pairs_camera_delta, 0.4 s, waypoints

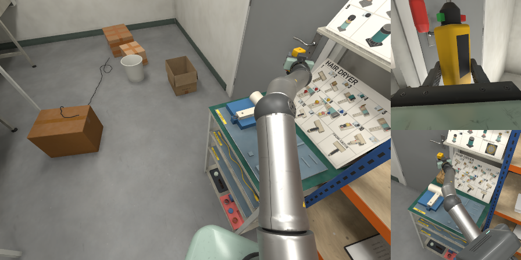R 484 -355 872, 30 -67 67, -95 -24 19, 55. Camera 1546, 0 -62 -78

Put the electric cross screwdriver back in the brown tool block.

position x=+12 y=-5 z=+8 rotation rx=+0.1 ry=-0.1 rz=+0.0 grip=-10
